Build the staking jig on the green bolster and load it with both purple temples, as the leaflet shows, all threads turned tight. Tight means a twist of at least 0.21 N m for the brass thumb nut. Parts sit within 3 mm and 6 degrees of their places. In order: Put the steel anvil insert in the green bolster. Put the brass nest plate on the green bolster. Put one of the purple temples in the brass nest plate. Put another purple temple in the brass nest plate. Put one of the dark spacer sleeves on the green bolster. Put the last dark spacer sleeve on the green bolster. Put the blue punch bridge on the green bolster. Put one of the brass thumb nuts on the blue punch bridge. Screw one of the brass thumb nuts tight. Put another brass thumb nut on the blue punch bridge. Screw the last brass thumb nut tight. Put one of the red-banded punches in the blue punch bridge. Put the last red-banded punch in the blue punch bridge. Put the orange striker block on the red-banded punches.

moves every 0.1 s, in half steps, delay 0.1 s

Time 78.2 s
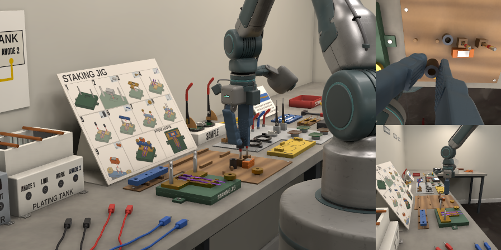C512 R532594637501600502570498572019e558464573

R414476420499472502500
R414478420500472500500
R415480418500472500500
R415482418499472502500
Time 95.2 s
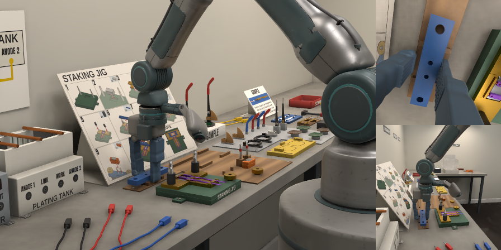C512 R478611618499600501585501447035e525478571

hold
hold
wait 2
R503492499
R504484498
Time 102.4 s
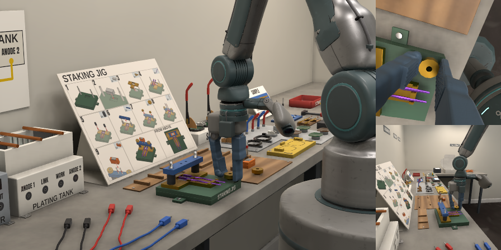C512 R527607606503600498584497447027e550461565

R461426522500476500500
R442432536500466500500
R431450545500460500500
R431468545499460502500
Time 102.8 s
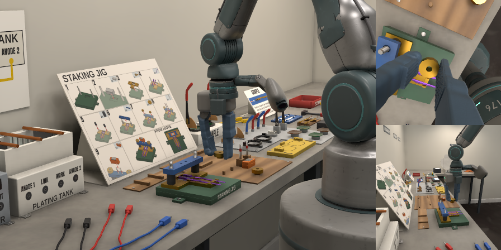C512 R519593610504600499592496460027e551458559

R446486533499468502500
R464500521500480500500
R484504509502490501500
R496500502
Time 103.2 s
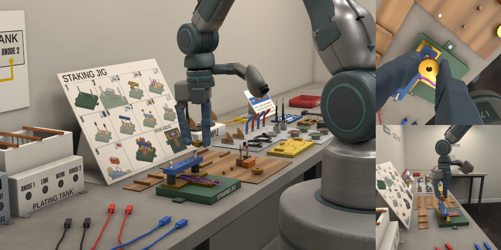C512 R507590618504600498598495483027e546461562

hold
hold
R500504500
R500508500
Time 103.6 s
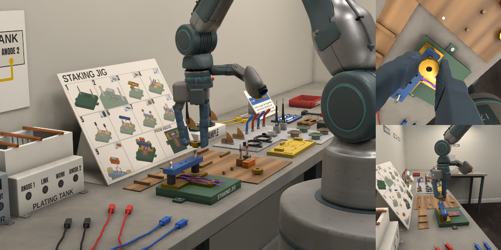C512 R507590618504600499599496484027e546461562

R500512500
R501512498
R501516498
R501518498
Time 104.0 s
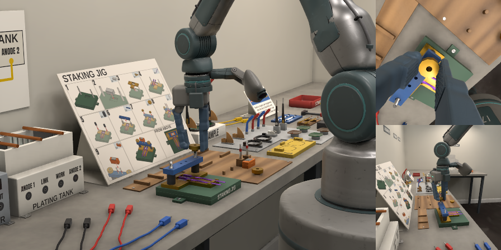C512 R507593618504600499599496484027e545462564

hold
R501502498
hold
hold
R501500496500536500500
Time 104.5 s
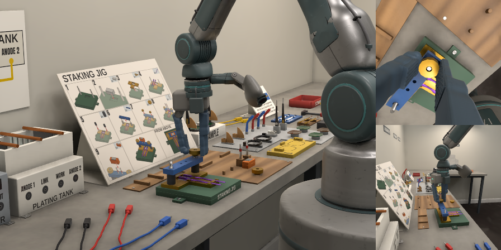C512 R507596618504600499599496484027e544463565

R498500492500574500500
R495500489500600500500
R493500488500610500500
R490500490500616500500
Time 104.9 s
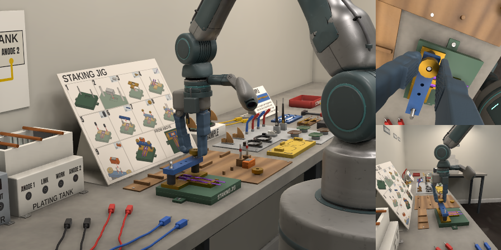C512 R506596617503600498583496444027e544463565

R488500492499616502500
R486500495499616502500
R487500498499616502500
R486500500501618503500
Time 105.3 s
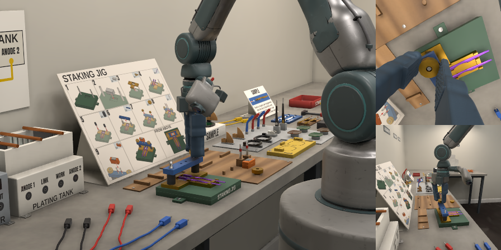C512 R504596615500600496515496401027e544463565

R486500503501618503500
R488500507501616503500
R489500509500616500500
R492500512500616500500
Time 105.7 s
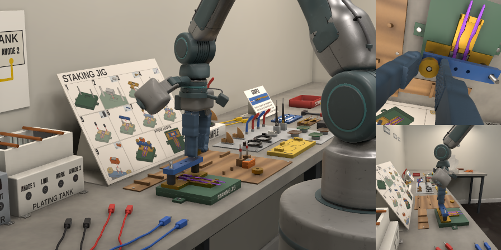C512 R501596616496600498436496423027e543463564

R494500513502616501500
R497500515503616502500
R500500514502618501500
R504500515502618501500
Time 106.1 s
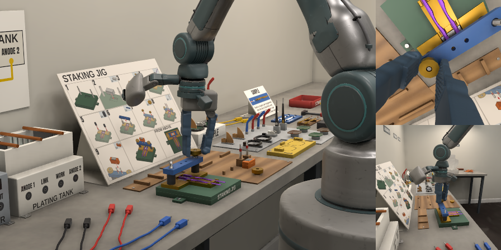C512 R500596619495600501400495496027e543464565

R507500514503616499500
R509500511503616499500
R512500511503616499500
R514500507501616498500
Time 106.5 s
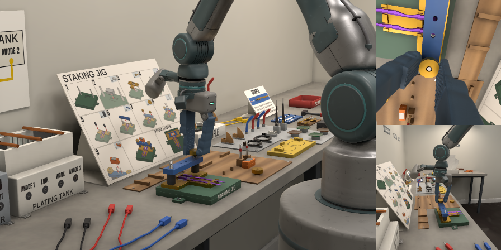C512 R501596621497600504430495572027e543464565

R514500505501616498500
R516500501501618498500
R516500498501616498500
R514500497501604498500
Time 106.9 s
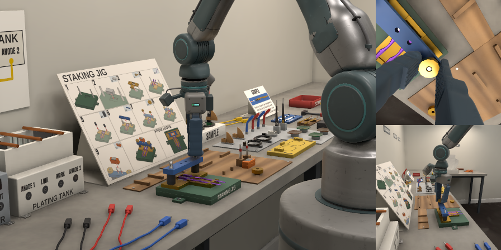C512 R503596622500600505507495600027e543464565

R511500495501586498500
R507500497501552498500
hold
hold
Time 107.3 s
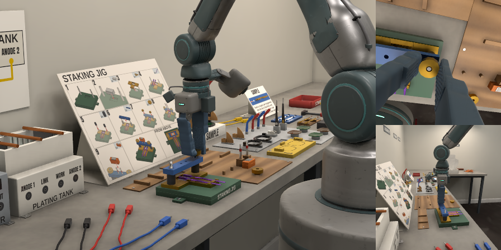C512 R505596622502600504562496579027e543464565

hold
R503500499500502500510
R503500499500502500508
hold
R501498498
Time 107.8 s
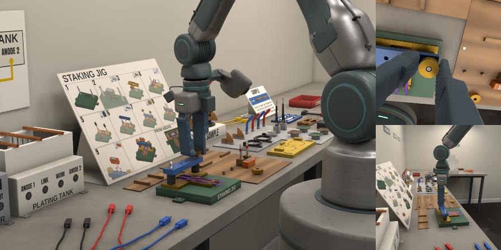C512 R505596622503600503563496577036e543464566

R499496502504478498500
R497496508508442496500
R492496509508410498500
R488498504504390501500
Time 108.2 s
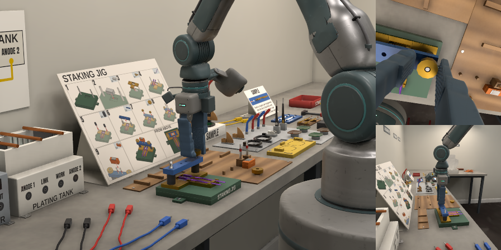C512 R505596623503600506548493588035e543464565

R484498499502382501500
R482498498502378501500
R483496493501378503500
R486496488499378502500
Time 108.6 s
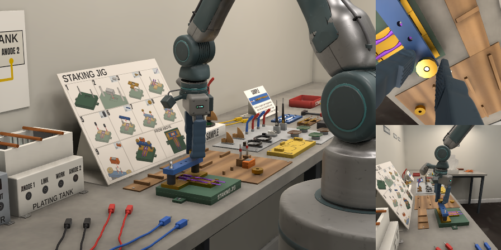C512 R502596623497600509468490594035e543463564

R490496483499378502500
R491498482499378502500
R495498482501378503500
R501498481499378502500
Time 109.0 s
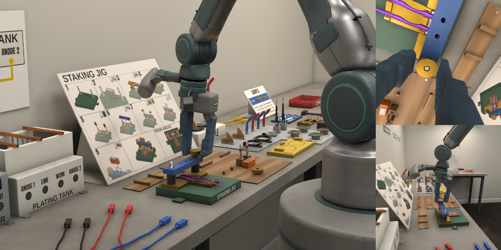C512 R499596620492600504407491535035e544463565

R505498479499380502500
R508498481499380502500
R511498483500378500500
R515496486500378500500
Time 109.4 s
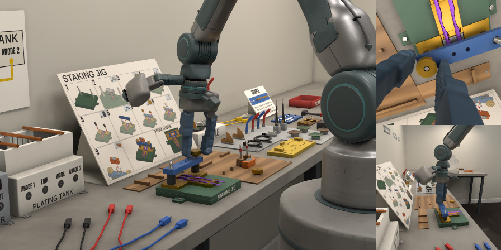C512 R499596617491600497414491451035e544463565

R517498490500378500500
R519498493498378499500
R519498496498380499500
R519498501498380499500
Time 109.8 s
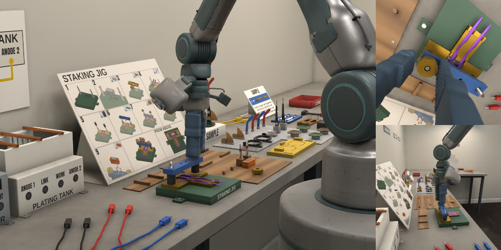C512 R502596615497600492484492402035e544464566

R519498503500378500500
R519498508500378500500
R515498513501380498500
R512498515501380498500
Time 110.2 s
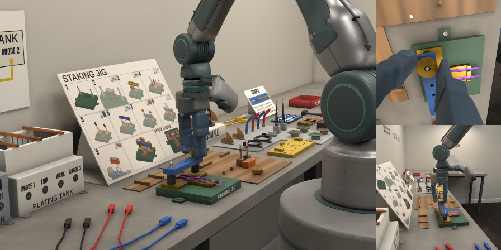C512 R506596616505600493566492425035e543464566

R504498515501386498500
R499496512500398500500
R496498509502426501481
R498498503502464501500
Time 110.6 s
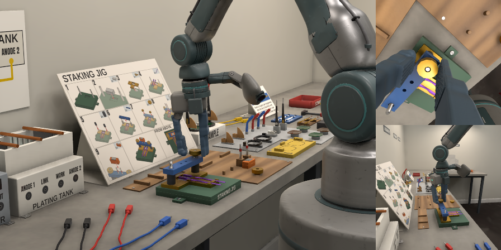C512 R507596619509600499600491496035e542464565

hold
hold
R502498497500522500500
R500498493500558500500
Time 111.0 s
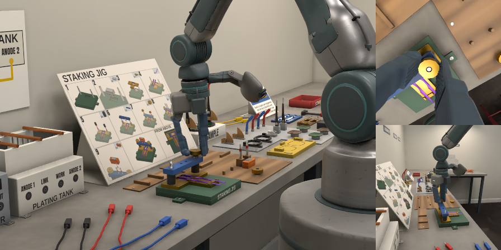C512 R507596619508600501599492513027e542464565

R499498487500590500500
R497498486500610500500
R495498487500618500500
R491498489500620500500
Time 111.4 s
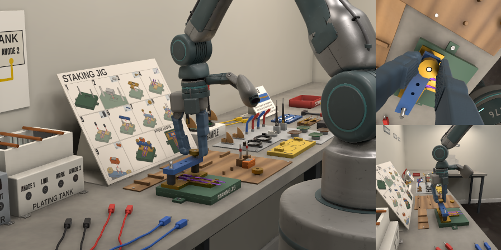C512 R506596617508600497590492457027e542464566

R487498491500620500500
R486498493500620500500
R485498497499620502500
R486498500501620503500
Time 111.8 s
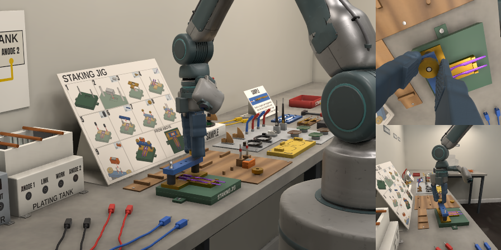C512 R504596615502600492525492404027e543465566

R485498504501620503500
R486498507499620502500
R489498509502620501500
R489498512502620501500
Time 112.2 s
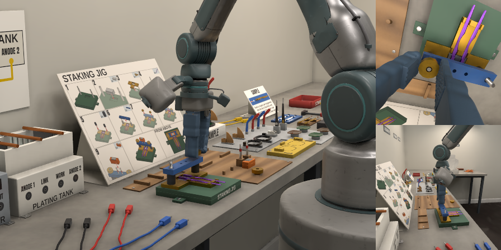C512 R501596616495600493443491419027e544464566

R494498513502620501500
R497498515502618501500
R500498514502618501500
R504498515502620501500
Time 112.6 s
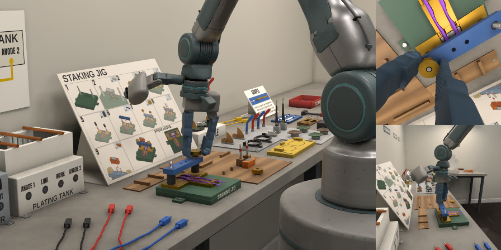C512 R500596618491600499401491491027e544463565

R507498514501620498500
R511498512501620498500
R512498511503620499500
R514498507503620499500
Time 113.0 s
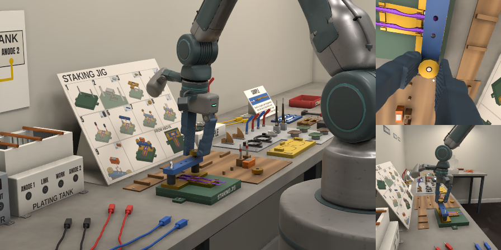C512 R500596621493600506429491570027e544463564

R517498504501620498500
R516498501501620498500
R516498498501612498500
R514498497501600498500
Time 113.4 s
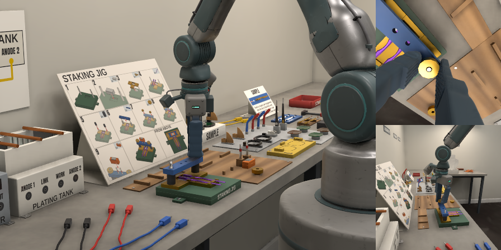C512 R503596622500600509508491599027e543463564

R509498497501574498500
R507498497501536498500
R503498499500510500500
hold
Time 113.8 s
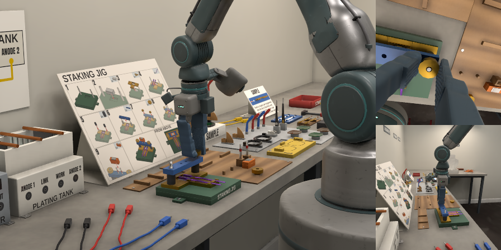C512 R505596622505600508557491582027e543464564

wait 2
R502498501500500500510
R502498501503500499508
hold
R501498498500500500500
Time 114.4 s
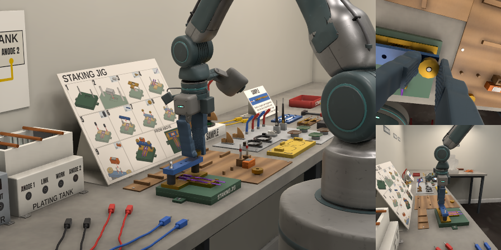C512 R505596622505600508558491581028e543464564

hold
hold
R499496502500478500500
R496496507500442500500
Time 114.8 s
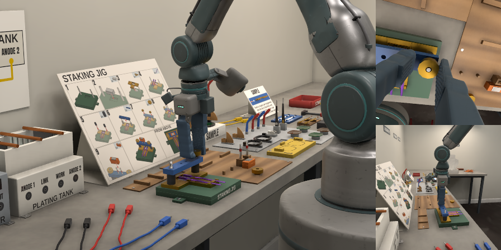C512 R505596622505600508558491581035e543464564

R492498509500408500500
R488498504500390500500
R484498499502382501500
R483496493501378503500
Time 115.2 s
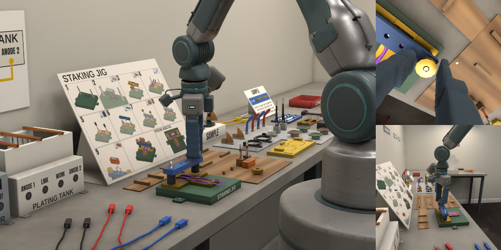C512 R503596623501600509504491599035e543464564

R485498490499378502500
R487498487499378502500
R488498485499378502500
R492496483501378503500
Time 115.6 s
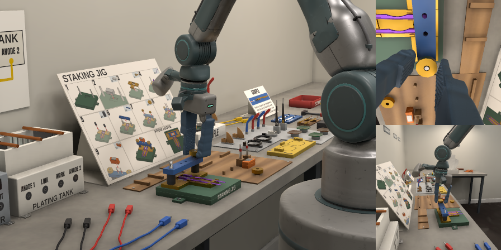C512 R500596622493600507426491566035e544463565

R496496481501378503500
R502498479499378502500
R506498480500378500500
R510498482500380500500
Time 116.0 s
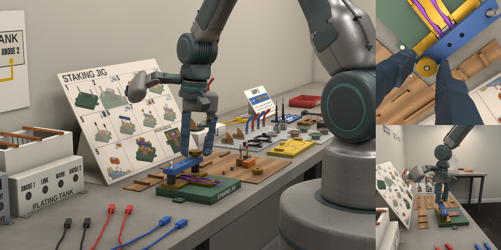C512 R499596618490600500402490485035e544463565

R511496483498380499500
R515498486498378499500
R518498491500378500500
R521498495500378500500
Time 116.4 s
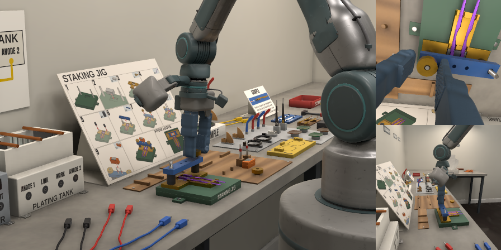C512 R501596615495600493449492414035e544464565

R520498499498380499500
R519498501498380499500
R518498505498378499500
R516498508501378498500
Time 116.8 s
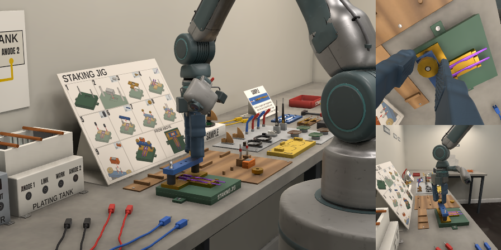C512 R505596615502600492533492406035e543464566

R513498513501380498500
R510498514500380500500
R504498515500386500500
R498498513501398498500
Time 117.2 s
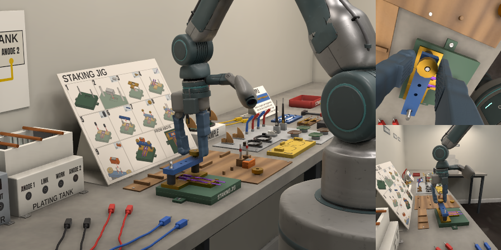C512 R507596618508600497594492466035e543464566

R496498509503426499481
R498498503502464501500
hold
hold
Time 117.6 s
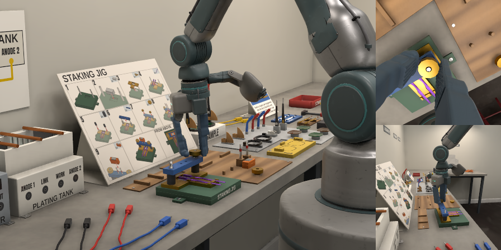C512 R507596620508600502598491520028e542464565

R502496497500522500500
R501496491500558500500
R501496488500592500500
R497498486500610500500
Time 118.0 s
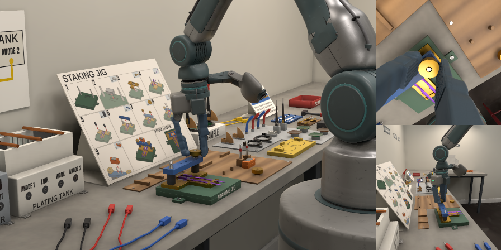C512 R507596619509600501600491501027e542464565

R495498487500618500500
R491498489500622500500
R488498489500622500500
R486498493499620502500
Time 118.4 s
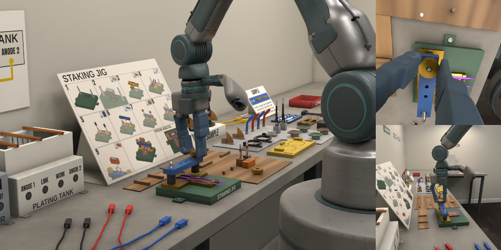C512 R506596616506600494568492427027e542465566

R485498497499620502500
R484498499501622503500
R484498502502622501500
R487498505502620501500
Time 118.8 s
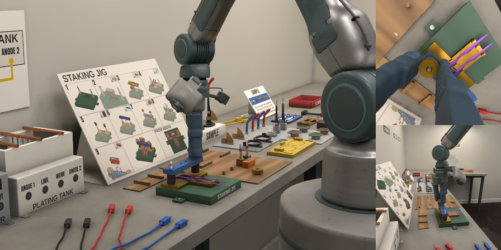C512 R503596615499600492487491401027e543465566

R487498508502620501500
R489498512501620503500
R493498514502622501500
R495498514502622501500
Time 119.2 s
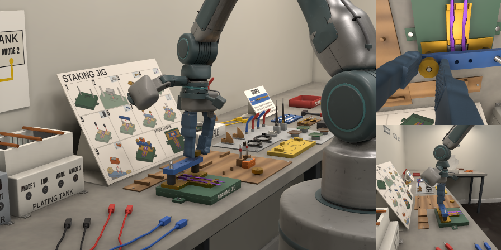C512 R500596617492600495416491446027e544464566

R500498514502620501500
R503498514502620501500
R507498514502620501500
R508498513503620499500
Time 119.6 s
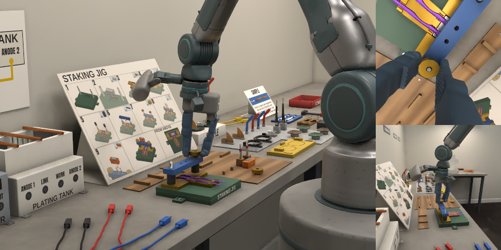C512 R500596620491600503405490531027e544463565

R512498511501620498500
R514498507501622498500
R515498506500622500500
R516498501501622498500
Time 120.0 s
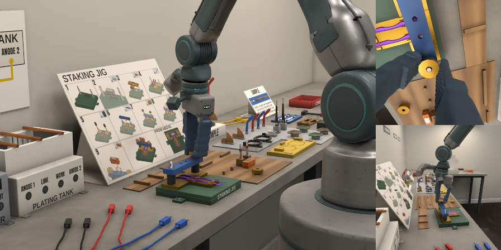C512 R502596622496600509463491592027e544463564

R516498498501614498500
R514498497501602498500
R509498497501574498500
R507498497501536498500
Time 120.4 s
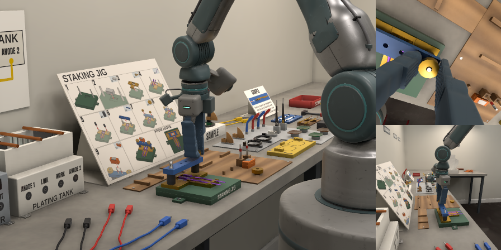C512 R505596622503600509542491590027e543463564

R503498499
hold
hold
R502498501500500500510
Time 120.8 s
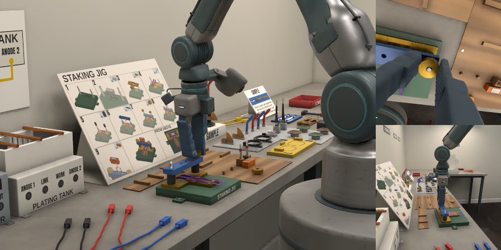C512 R505596622505600508556491582027e542464564

R502498501500500500508
hold
hold
R500496500500478500500
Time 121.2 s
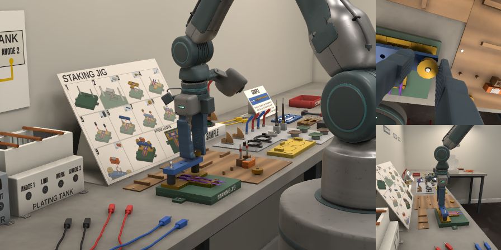C512 R505596622505600508556491582037e543464565

R497496505502442501500
R491496506502410501500
R486498503500390500500
R482498498500382500500
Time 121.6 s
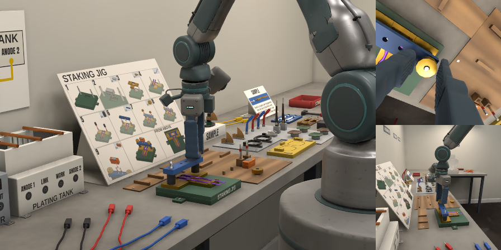C512 R504596623501600510513490599035e543463564

R483498493500378500500
R485496490501378503500
R487498487501378503500
R491498484499378502500
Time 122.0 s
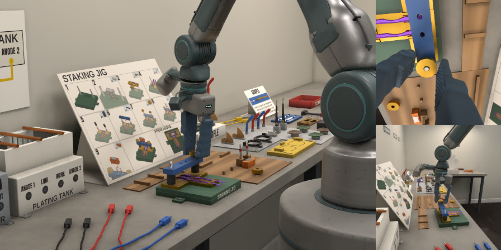C512 R500596622494600508432490573035e543463564

R493498481500378500500
R496496481499378502500
R502496479499378502500
R505498482499380502500
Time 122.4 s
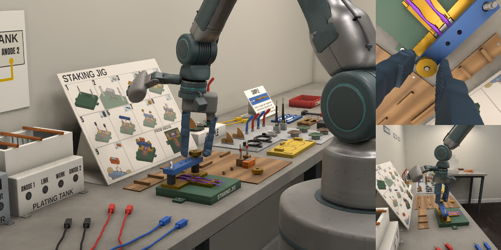C512 R499596619491600501401491494035e544463565

R510498482499380502500
R513498485500378500500
R516498487500378500500
R517498490498378499500
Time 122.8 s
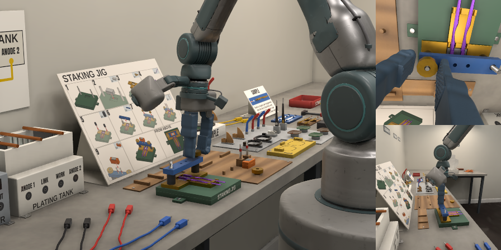C512 R501596615494600494441491419035e544464565

R519498493498378499500
R520498499500380500500
R519498503500380500500
R520498506501378498500
